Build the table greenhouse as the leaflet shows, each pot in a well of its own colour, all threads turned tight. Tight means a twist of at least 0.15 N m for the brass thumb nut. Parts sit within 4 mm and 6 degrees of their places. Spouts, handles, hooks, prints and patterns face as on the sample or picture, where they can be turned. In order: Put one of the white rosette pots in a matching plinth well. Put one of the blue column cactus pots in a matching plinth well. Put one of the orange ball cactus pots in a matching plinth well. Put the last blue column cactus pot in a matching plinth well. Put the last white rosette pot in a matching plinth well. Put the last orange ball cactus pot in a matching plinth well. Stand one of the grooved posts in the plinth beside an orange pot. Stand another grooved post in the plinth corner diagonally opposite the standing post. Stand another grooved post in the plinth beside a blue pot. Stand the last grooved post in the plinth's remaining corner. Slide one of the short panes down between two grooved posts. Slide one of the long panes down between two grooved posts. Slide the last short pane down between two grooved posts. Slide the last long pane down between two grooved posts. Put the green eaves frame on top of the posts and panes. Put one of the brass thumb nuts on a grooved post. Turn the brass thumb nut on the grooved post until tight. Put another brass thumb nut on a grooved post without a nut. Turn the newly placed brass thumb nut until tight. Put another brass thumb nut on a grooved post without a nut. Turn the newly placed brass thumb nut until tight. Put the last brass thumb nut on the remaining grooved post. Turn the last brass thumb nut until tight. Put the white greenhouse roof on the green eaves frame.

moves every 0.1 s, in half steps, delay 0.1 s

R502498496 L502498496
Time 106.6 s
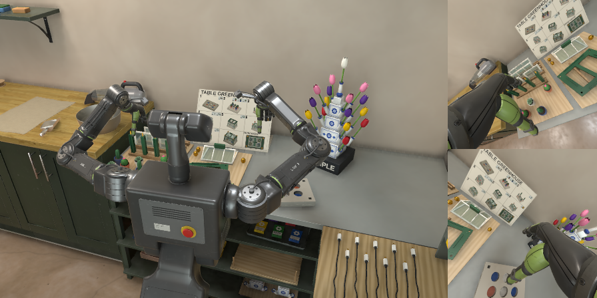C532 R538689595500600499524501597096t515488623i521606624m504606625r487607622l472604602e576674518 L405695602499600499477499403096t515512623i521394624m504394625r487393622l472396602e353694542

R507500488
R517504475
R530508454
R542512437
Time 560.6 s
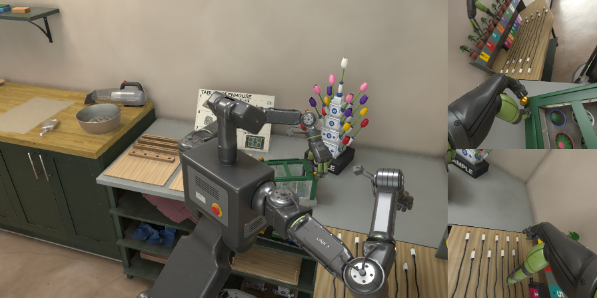C532 R628705472499600500574501567096t515488623i521606624m504606625r487607622l472604602e581685392 L591728560499600501452499588028t515475625i524432625m506432625r490458560l478459554e514683605

L497498497499416497500r500501504
L496496498498424499500
L498498499498428499500r500500502l500500501
L498498499498430499500l501502503
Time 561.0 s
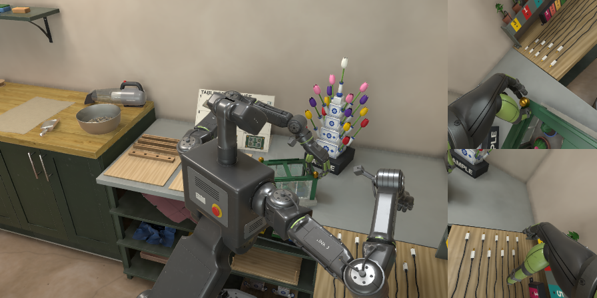C532 R629705471499600500574501567096t515488623i521606624m504606625r487607622l472604602e582685392 L591728559500600501411499545029t515475625i524432625m506432625r490460565l478459557e505670608

L497498497498428499500e511458479
L496498498500428500500l500501501e521496487
L497498501500416500500l500500501e535516484
L499498502498402499500
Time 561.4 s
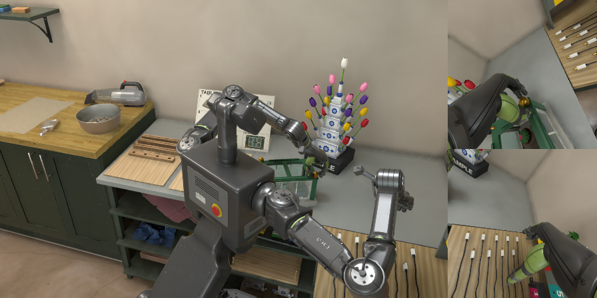C532 R628705472499600500574501567096t515488623i521606624m504606625r487607622l472604602e581685392 L591728559499600500401499484029t515475625i524432625m506432625r490459566l479461559e509663604

L500498500498394499500
L500496500500390500500
L498496499500388500500e573488420
L498498499500388500500e571514426
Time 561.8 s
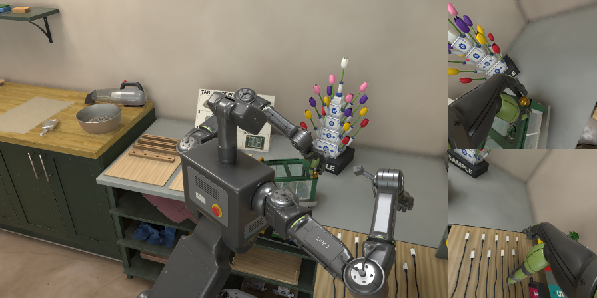C532 R629705471499600500574501567096t515488623i521606624m504606625r487607622l472604602e582685392 L591728559500600500442500418029t515475625i524432625m506432625r490459566l479461560e522661591

L497498501500390500500e569558440
L497500501499390502500
L496500500499422502500
L496500498499468502500
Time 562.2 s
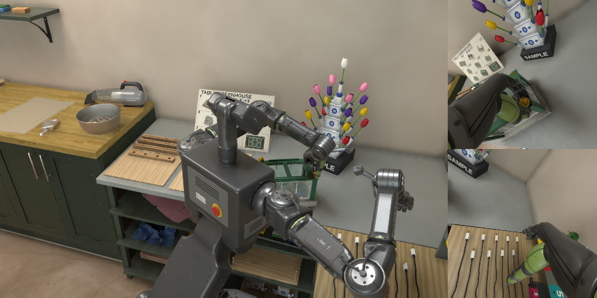C532 R629705472499600500574501567096t515488623i521606624m504606625r487607622l472604602e582685392 L592728560500600500512500401029t515475625i524432625m506432625r490459566l479461560e534670579

hold
hold
L496498500500506500500t500497500i500502500m500501501
L496500500500518500500t500494500i500505500m500504501
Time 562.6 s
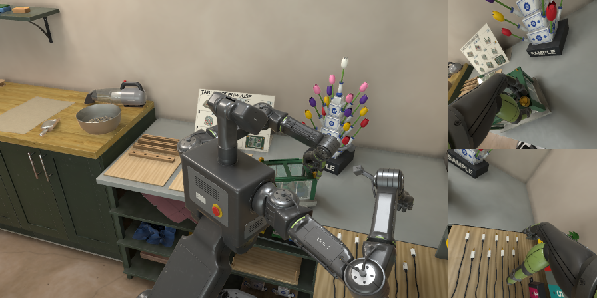C532 R628705472499600500574501567096t515488623i521606624m504606625r487607622l472604602e582685392 L591728559500600500513500401028t515474625i524432625m506432625r490459566l479461560e534670579

L497500501500554500500
L497498501500588500500t500499500i499500500m500501500
L496496500501606498500t500496499i499502500m500502499r500500499l500500498
L494496499501610498500r500500497e439514576
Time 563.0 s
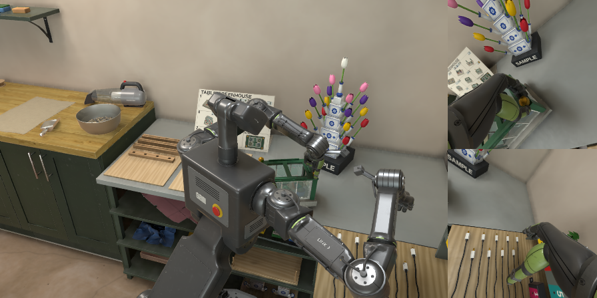C532 R629705471499600500574501567096t515488623i521606624m504606625r487607622l472604602e582685392 L591729559499600500467500405021t516471625i524435625m506435626r490459566l479461560e529669586

L496498500500608500500t500495499m500503499l500500497
L497498501500608500500i500502499r500500497
L498498499500606500500l500499498e434518557
L496498498500604500500r499499498l500499498
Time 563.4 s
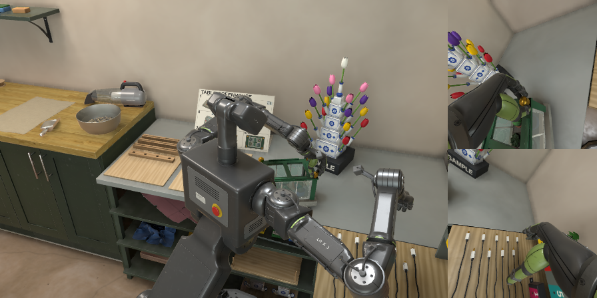C532 R628705472499600500574501567096t515488623i521606624m504606625r487607622l472604602e582685392 L591729559499600501409500459018t516469624i523436625m506436625r490460562l479461557e515672602

L498498499500596500500
L497498501498586499500
L497498501498582499500
L497498501500582500500
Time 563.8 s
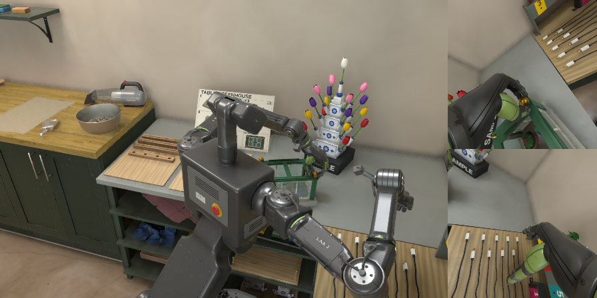C532 R628705472499600500574501567096t515488623i521606624m504606625r487607622l472604602e581685392 L591729559499600500406499533018t516469624i523437625m506436625r490459561l478460555e505679610

L497498501500582500500e513526495
L499498502500584500500
L499498502501590498500
L497498501501598498500e560528462
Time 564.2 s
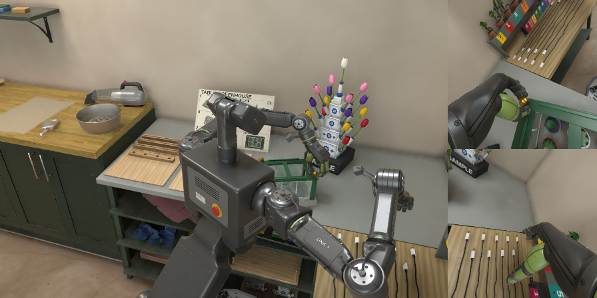C532 R628705472499600500574501567096t515488623i521606624m504606625r487607622l472604602e582685392 L591729560499600500436499577018t517469625i523437625m506436625r490459561l478460555e508684609

L498498499500604500500t497496499i500501500
L498498499500608500500
L498498499500612500500e590490410
L496498498502598501500e576468408
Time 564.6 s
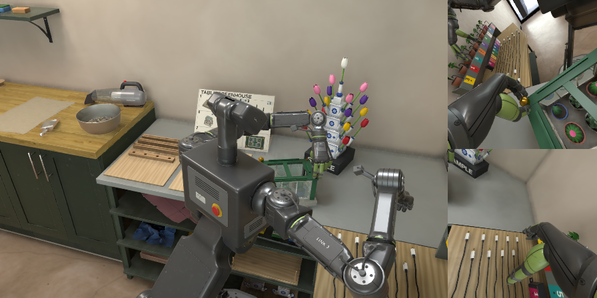C532 R629705472499600500574501567096t515488623i521606624m504606625r487607622l472604602e581685392 L592729560500600499518501598018t516469625i524436625m506437625r490459561l478460555e527688593

L494498498502556501500
L494496499502520501500
hold
hold
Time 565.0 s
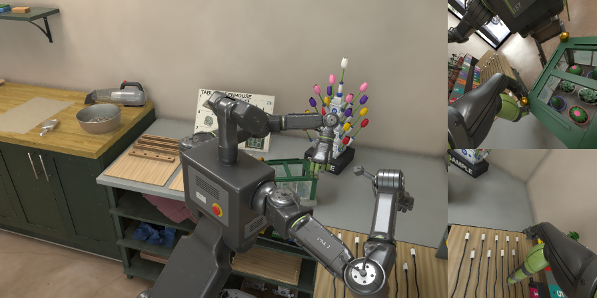C532 R628705472499600500574501567096t515488623i521606624m504606625r487607622l472604602e581684392 L591728560500600499542501591018t516470625i524437625m506437625r490459561l478460555e532685586

L496498500502494501500t499497499m500501500
L496498500503482499500t500499500i500499500m500501500
L496498500503446499500t500501500i500498500m500499500e460502553
Re502506501 L496498500500410500500t500503500i500496500m500496500
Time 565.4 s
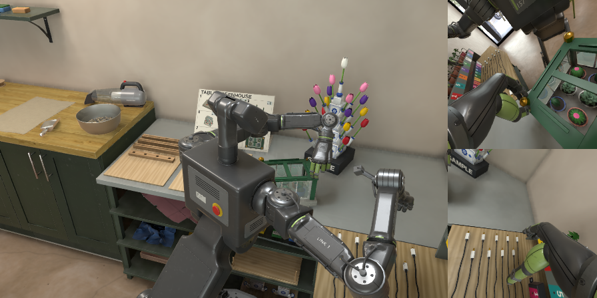C532 R629705471499600500574501567096t515488623i521606624m504606625r487607622l472604602e581684392 L591728560500600501525499597020t515471625i524436625m506437625r490459561l478460555e528685591

L495498502498394499500t501504500i500496500m500495500e415494583
Re502506501 L495498502498392499500i500498500m500497500
L496494498498396499500t500502500i500499500r500500502l500500501
L497494497499404497500m500499500l500500502
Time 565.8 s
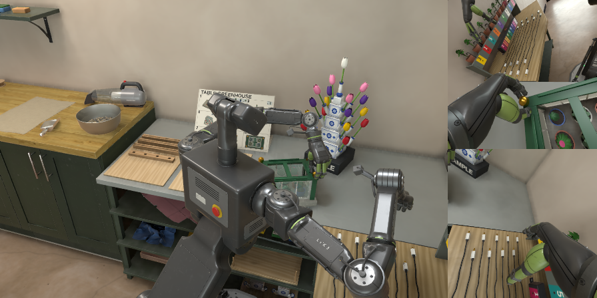C532 R628705472499600500574500567096t515488623i521606624m504606625r487607622l472604602e582685392 L591728560499600501449499586028t516475625i524432625m506433625r490459561l478460555e511681606

L497500497499414497500e458440517
L499498497498422499500r500500502l500500502
L498498499498428499500r500500502
L496498498498428499500r500500502
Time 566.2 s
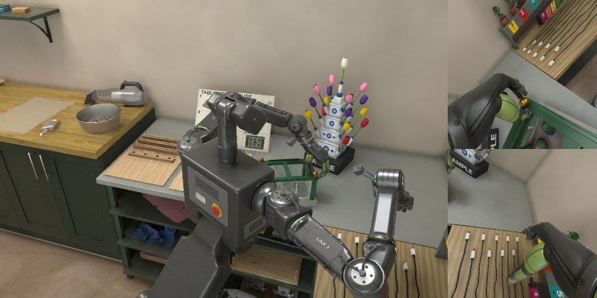C532 R629705471499600500574501567096t515488623i521606624m504606625r487607622l472604602e581685392 L591729559500600501410500543028t516475625i524432625m506432625r490459564l478460558e504668608

L496496498498428499500e508450477
L498496499500428500500r500501501l501501501e517488486
L498498499500422500500r500501501e531520489
L499498502498406499500
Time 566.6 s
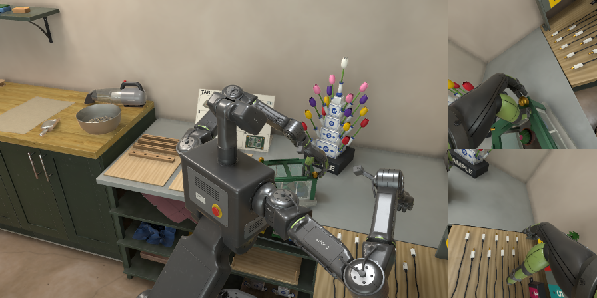C532 R628705471499600500574501567096t515488623i521606624m504606625r487607622l472604602e582685392 L590728559499600500400499490028t516475625i524432625m506432625r490460565l478460559e508664605

L499498502498394499500r500500501
L498498499500390500500
L498498499500390500500e573488425
L498498499500390500500
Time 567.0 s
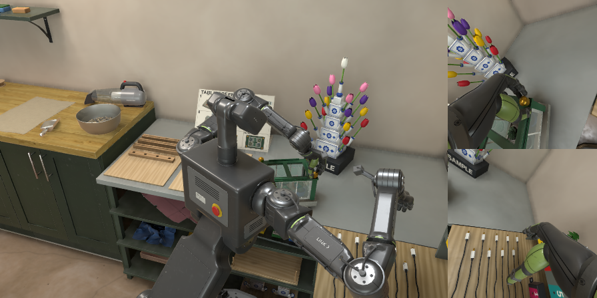C532 R629705472499600500574501567096t515488623i521606624m504606625r487607622l472604602e582685392 L591729559500600499430500429028t516475625i524432625m506432625r490460566l478461559e517662596

L497496501500390500500e570548437
L497498501499390502500e566570443
L495502502498410504500
L496500498499454502500
